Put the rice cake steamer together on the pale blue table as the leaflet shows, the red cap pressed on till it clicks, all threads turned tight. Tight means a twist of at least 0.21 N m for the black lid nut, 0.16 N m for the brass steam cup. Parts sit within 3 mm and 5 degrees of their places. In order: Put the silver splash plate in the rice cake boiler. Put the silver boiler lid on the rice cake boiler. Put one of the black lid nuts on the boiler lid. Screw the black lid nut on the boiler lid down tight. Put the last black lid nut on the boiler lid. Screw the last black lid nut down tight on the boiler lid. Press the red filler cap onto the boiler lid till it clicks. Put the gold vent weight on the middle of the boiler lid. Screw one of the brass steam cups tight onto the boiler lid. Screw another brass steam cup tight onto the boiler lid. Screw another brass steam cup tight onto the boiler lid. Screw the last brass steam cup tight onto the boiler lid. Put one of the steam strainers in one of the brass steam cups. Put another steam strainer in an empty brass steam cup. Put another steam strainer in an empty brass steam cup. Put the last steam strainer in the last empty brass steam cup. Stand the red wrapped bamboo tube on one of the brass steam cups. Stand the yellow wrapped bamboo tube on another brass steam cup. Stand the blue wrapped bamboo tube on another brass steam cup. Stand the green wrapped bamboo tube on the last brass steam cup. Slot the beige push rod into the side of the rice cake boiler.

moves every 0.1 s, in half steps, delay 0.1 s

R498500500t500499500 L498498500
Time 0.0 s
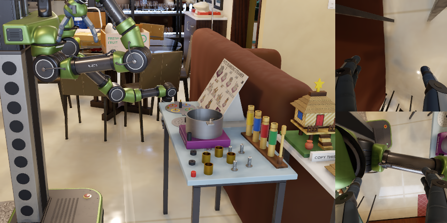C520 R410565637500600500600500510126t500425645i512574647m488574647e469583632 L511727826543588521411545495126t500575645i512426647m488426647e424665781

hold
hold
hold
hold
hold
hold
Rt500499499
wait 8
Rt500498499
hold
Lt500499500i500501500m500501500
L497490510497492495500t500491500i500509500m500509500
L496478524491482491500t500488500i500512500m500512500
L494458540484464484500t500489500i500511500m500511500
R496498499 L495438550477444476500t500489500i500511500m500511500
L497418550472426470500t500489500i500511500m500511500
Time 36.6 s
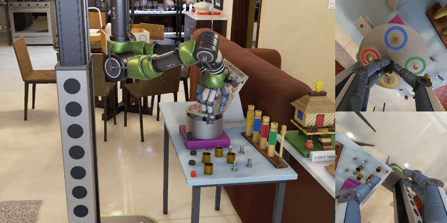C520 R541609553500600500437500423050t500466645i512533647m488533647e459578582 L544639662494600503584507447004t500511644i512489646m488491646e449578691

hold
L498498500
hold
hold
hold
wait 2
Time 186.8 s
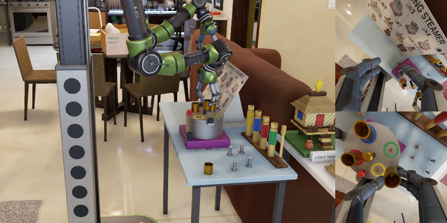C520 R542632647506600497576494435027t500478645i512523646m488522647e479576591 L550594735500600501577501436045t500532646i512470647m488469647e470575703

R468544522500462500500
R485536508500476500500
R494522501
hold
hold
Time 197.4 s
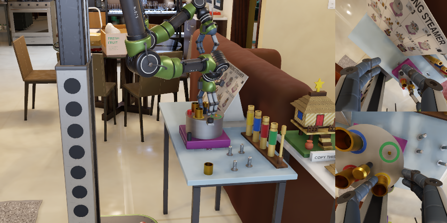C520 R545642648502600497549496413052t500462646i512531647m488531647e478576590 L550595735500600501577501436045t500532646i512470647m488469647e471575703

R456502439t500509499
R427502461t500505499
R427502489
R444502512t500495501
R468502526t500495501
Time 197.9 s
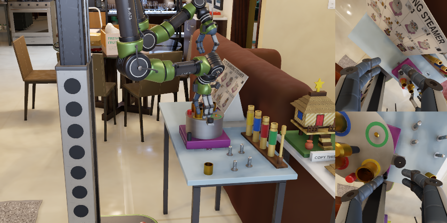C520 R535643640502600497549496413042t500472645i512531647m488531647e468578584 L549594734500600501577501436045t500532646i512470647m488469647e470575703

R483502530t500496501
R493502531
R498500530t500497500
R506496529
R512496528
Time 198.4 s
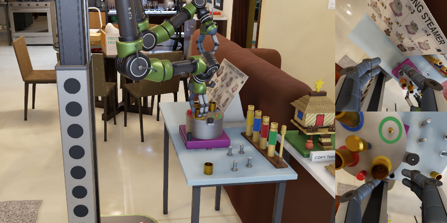C520 R533643645502600496550496413045t500469645i512531647m488531647e469578585 L550594735500600501577501436045t500532646i512470647m488469647e471575703

R519498525
R523498520
R528498514
R529498508
R530498502t500503500
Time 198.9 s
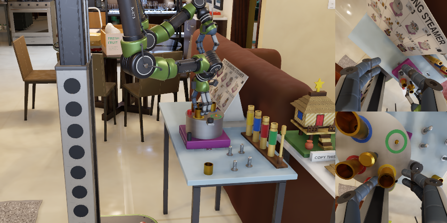C520 R538643650502600496550496413049t500465645i512531647m488531647e474577589 L550594735500600501577501436045t500532646i512470647m488469647e471575703

R529498494t500504500
R526500488t500505500
R525500481
R522500475t500506500
R519500470t500507500
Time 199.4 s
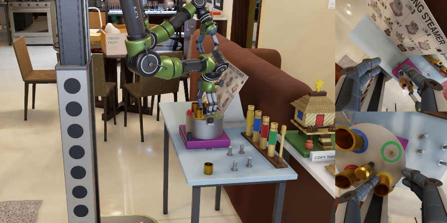C520 R543643649502600497549496413049t500465646i512531647m488531647e478576590 L550594735500600501577501436045t500532646i512470647m488469647e471575703

R511500465
R504500462t500506499
R494498461
R485500461500500502500t500501499
R468500459
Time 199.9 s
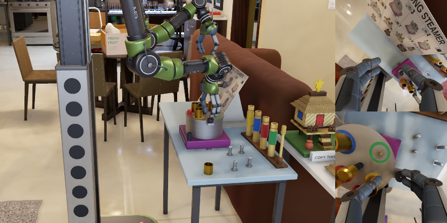C520 R545643642502600497549496413041t500473645i512531647m488531647e477577588 L550594735500600501577501436045t500532646i512470647m488469647e470575703

R452500456t500498500
R437500476t500496501
R432500506
R444500538t500497500
R461500557t500498500
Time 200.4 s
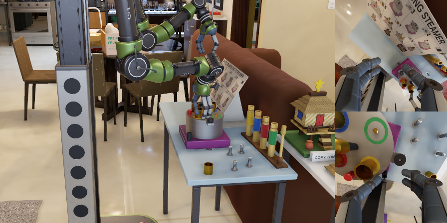C520 R535643639502600497549496413044t500470646i512531647m488531647e468578584 L549594735500600501577501436045t500532646i512470647m488469647e470575703

R493498564
R518498559502498500500
R524498542502482500500
R515500522502458500500
R503500509500440500500
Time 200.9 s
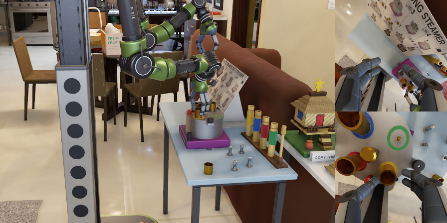C520 R535643650502600497554496416046t500468646i512531647m488531647e472577588 L550594735500600501577501436045t500532646i512470647m488469647e471575703

R497500504500432500500
R494500501500428500500
R496500501500428500500
R494500501500428500500
R495500503500430500500
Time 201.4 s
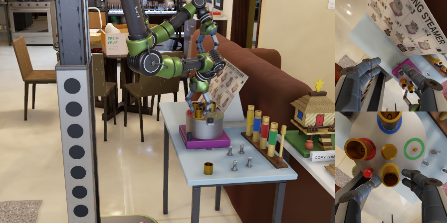C520 R535643651504600498590496456046t500468646i512531647m488531647e480576594 L550594735500600501577501436045t500532646i512470647m488469647e471575703

R496498501500446500500
R496498499
hold
hold
hold
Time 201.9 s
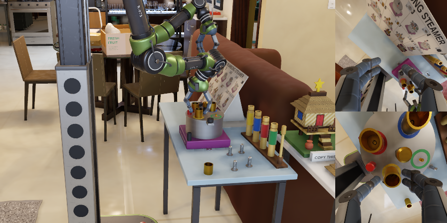C520 R535643652504600499598496478046t500468646i512531647m488531647e482575596 L550594735500600501577501436045t500532646i512470647m488469647e471575703

Rt500503500i500498500m500497500
Rt500505500i500495500m500494500
Rt500505500
Rt500505500i500495500m500494500
Rt500505500i500495500m500494500
R498500498500504500500t500505500i500495500m500494500
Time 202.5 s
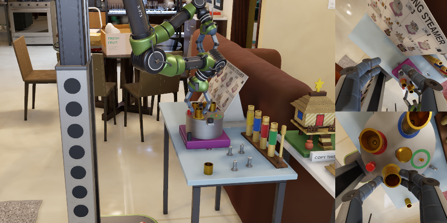C520 R535643652504600499598496478033t500475646i512525647m488524647e482575596 L550594735500600501577501436045t500532646i512470647m488469647e471575703

R498500498500524500500t500505500i500499500m500499500
R498500500500546500500t500501500i500499500m500498499
R498500500500564500500t500510497i500492498m500490497
R500498500500572498500t500519492i500484495m500482494
R500498500500574498500t500526488i500479492m500477491
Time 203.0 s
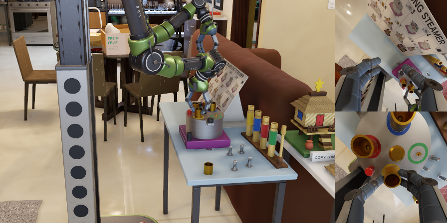C520 R535644652503600498589496454028t500478645i512523647m488522647e480575594 L550594735500600501577501436045t500532646i512470647m488469647e471575703

R500498500500576498500
R500498500502576500500i500479493
R500498498502574500500
R500498498502560500500
R498498498500488500500
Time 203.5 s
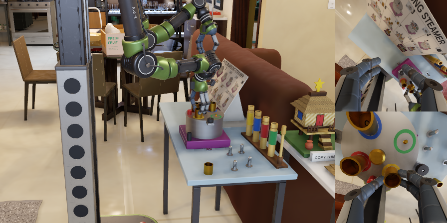C520 R535644653502600496550496414026t500478645i512522646m488522646e473577589 L550594735500600501577501436045t500532646i512470647m488469647e471575703

hold
hold
hold
hold
R498498498500514498500
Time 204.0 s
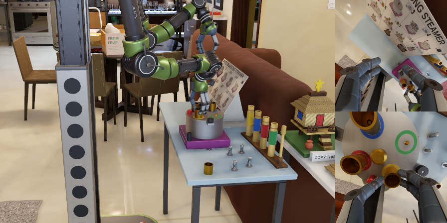C520 R535644652502600496561496421026t500479645i512522647m488521646e475577590 L550594735500600501577501436045t500532646i512470647m488469647e471575703

R498498498500530498500
R498498498500542498500
R499498496502544500500
R499498496502532500500
hold
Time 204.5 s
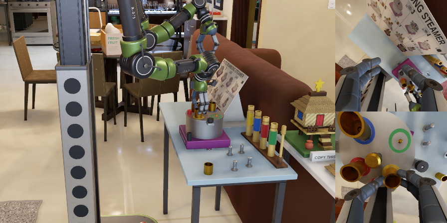C520 R536644653502600496541496409026t500479645i512520646m488522646e472577588 L550594735500600501577501436045t500532646i512470647m488469647e471575703

R495498495500508500500
hold
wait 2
R498498498500500500500
hold
hold
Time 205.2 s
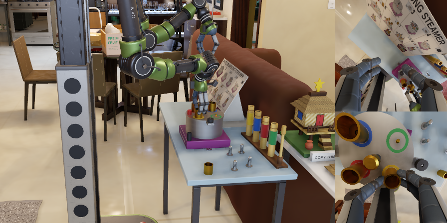C520 R536644653502600496539496408026t500479645i512520646m488523647e472577588 L550594735500600501577501436045t500532646i512470647m488469647e470575703

hold
R498498498500500500500
hold
hold
hold
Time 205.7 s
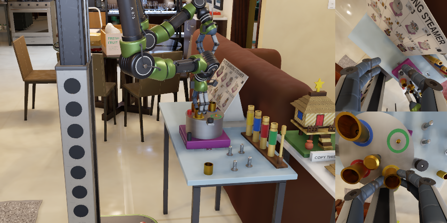C520 R536644653502600496540496409025t500479645i512520646m488523647e472577588 L550594735500600501577501436045t500532646i512470647m488469647e471575703

R497498495500506500500t500518493i500487495m500483495
R495498495500508500500t500505499i500496499m500495499
Rt500499500i500501500m500501500
Rt500498500i500502500m500502500
Rt500497500i500503500m500503500
R496496497t500497500i500504500m500504500
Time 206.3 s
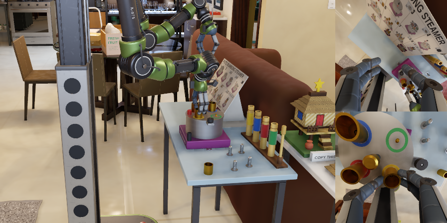C520 R535643652502600496538496407030t500476645i512523647m488524647e471577587 L550594735500600501577501436045t500532646i512470647m488469647e471575703

R496482497t500493500i500508500m500506500
R499466494
R501458478500504500500t500496500i500504499
R504456456500508500500i500501500
R505466424500514500500
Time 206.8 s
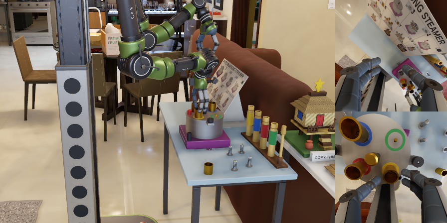C520 R535638651502600496536496407045t500469645i512530646m488531647e470578586 L550594735500600501577501436045t500532646i512470647m488469647e471575703

R507474396500518502500
R510484376498524502500
R511488368498528502500
R510494364498532500500
R510496364498536500500
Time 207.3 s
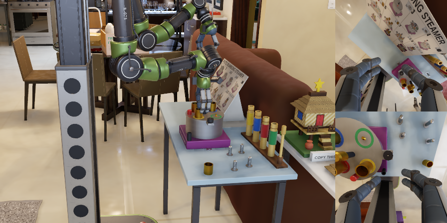C520 R537634628500600496522496402045t500469645i512531647m488531647e460578580 L550594735500600501577501436045t500532646i512470647m488469647e471575703

R510498364498540500500
R512498366498542500500
R511498372498544500500
R510498378498544500500
R510498392498544500500
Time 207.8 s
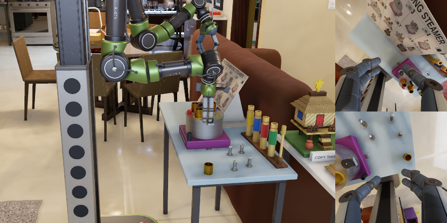C520 R539633603499600496496496400045t500469645i512531647m488531647e453578580 L550594735500600501577501436045t500532646i512470647m488469647e471575703

R510498406496540499500
R507498428496532499500
R504498448498522500500
R502498470498512500500
R500498486
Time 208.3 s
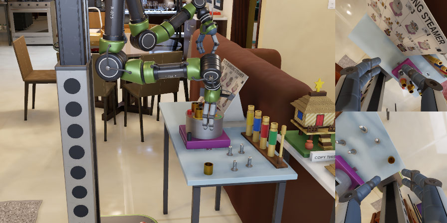C520 R541633584498600496469496405045t500469645i512531647m488531647e451578582 L550594735500600501577501436045t500532646i512470647m488469647e471575703

hold
hold
hold
R498500500
R498508500e500508500 L498506500e502508500
R498522500e500522500 L498520500e502522500
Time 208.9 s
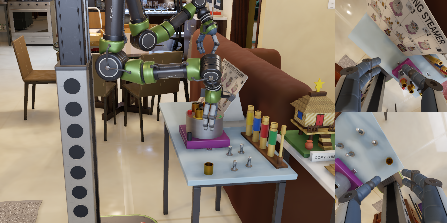C520 R541633583498600495468495405045t500469645i512531647m488531647e451578582 L550594735500600501577501436045t500532646i512470647m488469647e471575703

R498538500e500538500 L498538500e500538500
R498554500e500548500 L498554498e498548498
R498562500e500552500 L498562498e496554497
R498560500e500554500 L498560498e498554498
R498556500e500554500 L496556499e500554500
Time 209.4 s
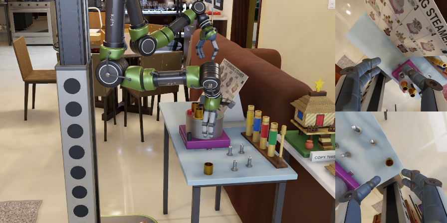C520 R541641584498600495468495405045t500469645i512531647m488531647e451585582 L550603735500600501577501436045t500532646i512470647m488469647e470583703

R498552498e500554500 L496552499e500554500
R498552498e500554500 L498552500e500554500
R498552498e500554500 L498552500e502554500
R498552500e500554500 L498552500e502554500
R498550500e500554500 L498550500e502554500
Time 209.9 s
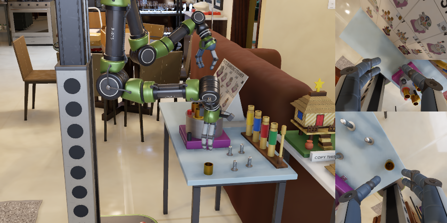C520 R541654583498600495468495405045t500469645i512531647m488531647e451598582 L550616735500600501577501436045t500532646i512470647m488469647e470596703

R498542500e500554500 L498540500e506552503
R498526500e500540500 L498526498e506540503
hold
hold
L498500500
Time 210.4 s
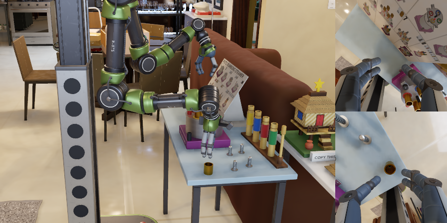C520 R541661584498600495468495405045t500469645i512531647m488531647e451605582 L550622735500600501577501436045t500532646i512470647m488469647e471603703

hold
hold
R505490497500506498500t500494501i500506500m500506500
R507482493500510498500
R505494493500512498500t500495500
R501518496500512500500
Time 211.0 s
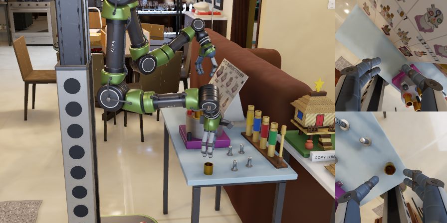C520 R542659583499600496464495407055t500463646i512536647m488536647e451606582 L550622735500600501577501436045t500532646i512470647m488469647e471603703

R495536503502510500500
R491542505500510500500
R491530505
hold
hold
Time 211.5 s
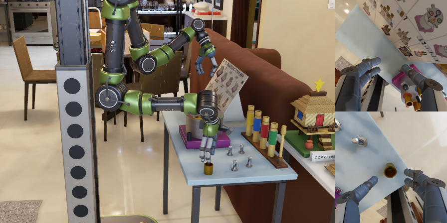C520 R541665583498600496458495409057t500463645i512536647m488536647e450605582 L550622735500600501577501436045t500532646i512470647m488469647e471603703

hold
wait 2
R500510500t500504500i500495500m500496500
R500522502t500505500m500495500
R500538502t500505500i500495500m500495500
R500548502t500505500i500495500m500494500
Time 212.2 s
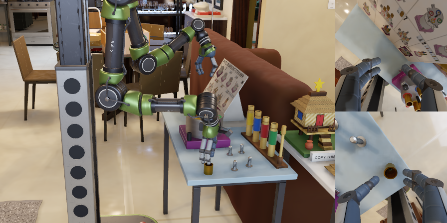C520 R541669584498600496458495409048t500467645i512532647m488533647e450605582 L550622735500600501577501436045t500532646i512470647m488469647e471603703

R498546500t500505500i500494500m500494500
R498538500t500505500i500494500m500494500
Rt500505500i500494500m500494500
R498510500t500505500i500494500m500494500
Rt500505500i500494500m500494500
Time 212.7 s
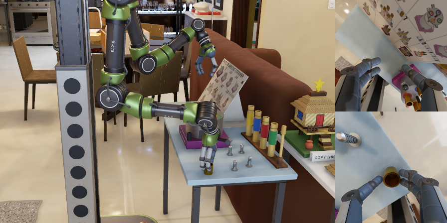C520 R542676584498600496458495409034t500473645i512525647m488525647e451606582 L550622735500600501577501436045t500532646i512470647m488469647e471603703

Rt500505500i500494500m500494500
Rt500503499i500497499m500497499
Rt500508497i500493497m500493497
Rt500514495i500489496m500489496
Rt500515495i500488496m500488496
Rt500515495
Ri500488496
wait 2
R500482500
R503464507502498498500
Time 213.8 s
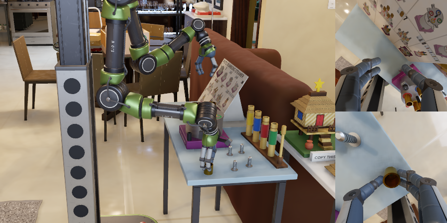C520 R541676584498600496458495409027t500477645i512521646m488521647e451606582 L550622735500600501577501436045t500532646i512470647m488469647e471603703

R512444528502494498500
R520434554500490498500
R533428580500486500500
R538426597500480500500
R543426605502476500500
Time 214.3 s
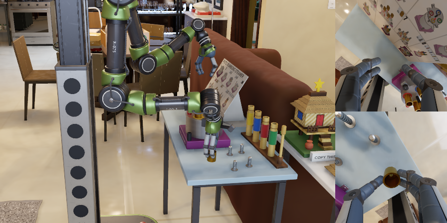C520 R546664593499600496464496407027t500477645i512521646m488521647e452606581 L549622735500600501577501436045t500532646i512470647m488469647e471603703

R540428609500470500500
R538432613500466500500
R536432614498462500500
R531434618498458502500
R529436618498456502500
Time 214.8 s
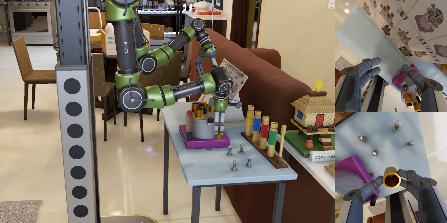C520 R555650616500600494486494401027t500477645i512521646m488521647e467606582 L550622735500600501577501436045t500532646i512470647m488469647e471603703

R523440619498454500500
R515444617498454500500
R503448616500454500500
R493456612502454500500
R483472599506458503500
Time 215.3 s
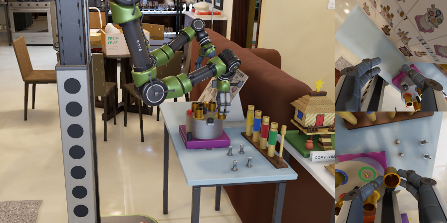C520 R559638641502600492519492402027t500477645i512521646m488521647e484603591 L550622735500600501577501436045t500532646i512470647m488469647e471603703

R476490581506464503500
R478510553506474503500
R484524528506484503500
R491522509504492501500
hold
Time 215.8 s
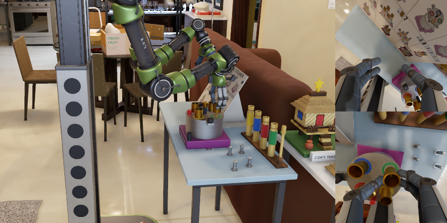C520 R555639655502600496540496408027t500477645i512521646m488521647e489601597 L550622735500600501577501436045t500532646i512470647m488469647e470603703

hold
hold
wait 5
R498500500498500500500
R498502500
R498504500
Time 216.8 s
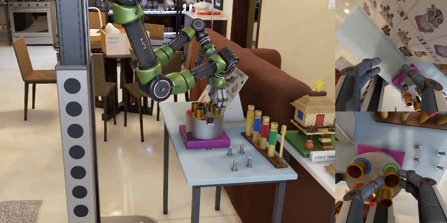C520 R555640655502600496540496409027t500477645i512521646m488521647e489601597 L550622735500600501577501436045t500532646i512470647m488469647e470603703

R498506498
R498506498
R498508498
R498510498
R498510498
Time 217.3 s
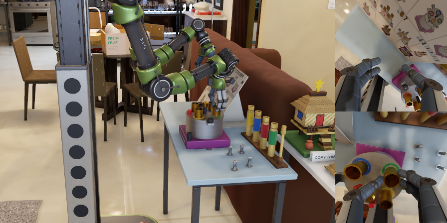C520 R555641655502600495540495409027t500477645i512521646m488521647e489601597 L550622735500600501577501436045t500532646i512470647m488469647e470603703

hold
hold
R498498498
hold
hold
hold
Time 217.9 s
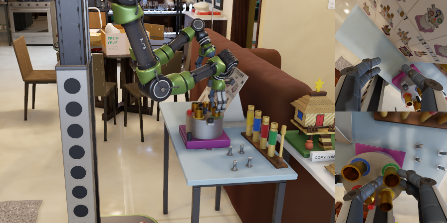C520 R555642655502600495540495409027t500477645i512521646m488521647e488601597 L550622735500600501577501436045t500532646i512470647m488469647e471603703

hold
hold
R500498500498546500500
R500500500498592500500
R500498498500630498500
R500498498502634498500
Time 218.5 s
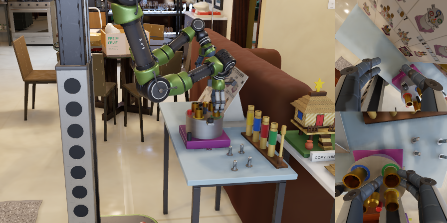C520 R555642655500600494511494401027t500477645i512521646m488521647e486602596 L550622735500600501577501436045t500532646i512470647m488469647e470603703

R500496498502598498500
R500494498
hold
hold
hold
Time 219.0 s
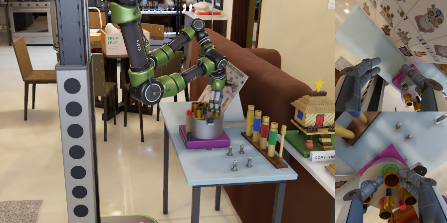C520 R555642655497600495460494409027t500477645i512521646m488521647e480604593 L550622735500600501577501436045t500532646i512470647m488469647e471603703

hold
R498498498
hold
hold
hold
R498498498
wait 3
R498496498t500510497i500491497m500492497
R500494498500502500500t500503499i500497499m500498499
Rt500499500i500501500m500501500
R500494498500498500500t500498500i500502500m500502500
R499494496500482498500t500497500i500503500m500503500
R497496491502466498500t500496500i500505500m500505500
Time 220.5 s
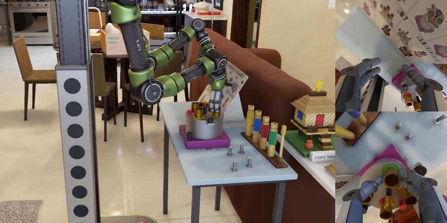C520 R555642655498600495459494409031t500475645i512523647m488523647e480604593 L550622735500600501577501436045t500532646i512470647m488469647e471603703

R496498489502454498500t500493500i500507500m500507500
R498500486502452500500
R516500476502464500500t500497500
R532500462
R530500446
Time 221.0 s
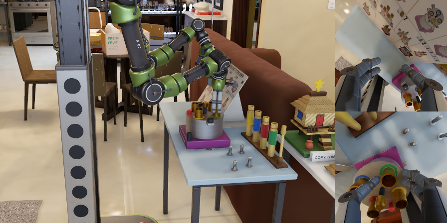C520 R557642652500600496487496401047t500467645i512530647m488531647e483603593 L550622735500600501577501436045t500532646i512470647m488469647e471603703

R512500433t500503500
R479500434
R447502448t500507500
R428502481t500507500
R421502517t500504500
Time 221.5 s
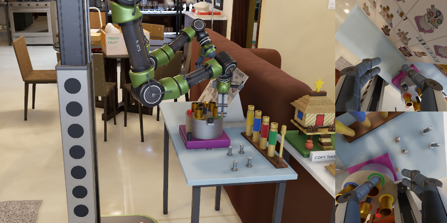C520 R557641641500600496487497401043t500471645i512531647m488531647e477605588 L550623735500600501577501436045t500532646i512470647m488469647e470603703

R446502549t500498501
R480502566t500494501
R519502561t500492501
R548502544t500490501
R565500514t500491501
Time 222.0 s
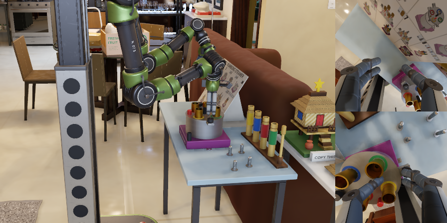C520 R549642649499600496489496401040t500474645i512531647m488531647e476605589 L549622735500600501577501436045t500532646i512470647m488469647e470603703

R567502482t500496500
R544502452t500501500
R514500435
R477498438t500504500
R448498452t500506500
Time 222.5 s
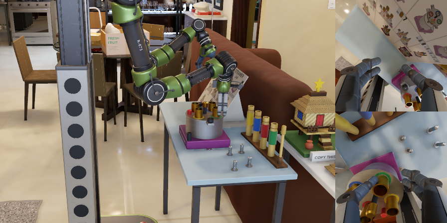C520 R560642646500600496489496401052t500462646i512531647m488531647e483603591 L550623735500600501577501436045t500532646i512470647m488469647e471603703

R427500485t500508499
R420502519t500504499
R446502551t500498500
R480502566t500494501
R521502562t500493501
